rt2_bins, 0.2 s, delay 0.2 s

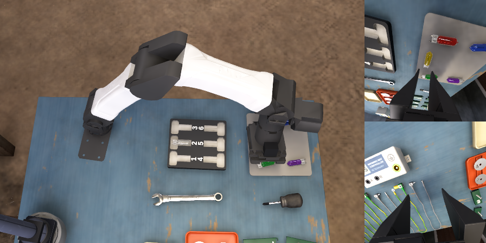R 397 -296 115, -2 0 -100, 1 100 0, 75. L 477 293 37, 4 -29 -96, 99 15 -1, 27. Camera 346 -56 989, -7 37 -93, 99 16 -1

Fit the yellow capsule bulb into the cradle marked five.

0 128 128 128 128 128 128 0 129 128 123 128 128 128 163
